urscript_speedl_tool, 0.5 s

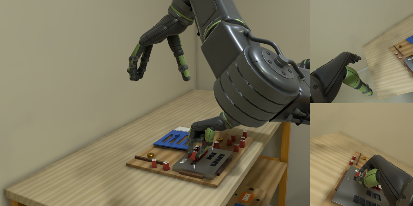R 105 444 964, -35 93 -9, -81 -26 52, 2, tips 15 35 124, 16 58 125, 6 45 62, -10 42 56, -22 42 51. L 8 146 743, 0 100 0, 91 0 -41, 96, tips 15 12 123, 21 -106 124, 4 -106 125, -13 -107 122, -28 -104 102. Base. Camera 515, -1 27 96, 100 5 0

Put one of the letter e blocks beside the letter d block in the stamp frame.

speedl(in_tool([-0.005, -0.004, 0.011, 0.00, 0.00, 0.00]), a=5) # right
rq_move(255) # right
set_thumb([0.000, 0.000, 0.000]) # right
set_index([0.000, 0.000, 0.000]) # right
set_middle([0.000, 0.000, 0.000]) # right
set_ring([0.000, 0.000, 0.000]) # right
set_little([0.000, 0.000, 0.000]) # right
speedl(in_tool([0.000, 0.000, 0.000, 0.00, 0.00, 0.00]), a=5) # left
rq_move(0) # left
set_thumb([0.000, 0.000, 0.000]) # left
set_index([0.000, 0.000, 0.000]) # left
set_middle([0.000, 0.000, 0.000]) # left
set_ring([0.000, 0.000, 0.000]) # left
set_little([0.000, 0.000, 0.000]) # left
set_base([0.000, 0.000, 0.000])
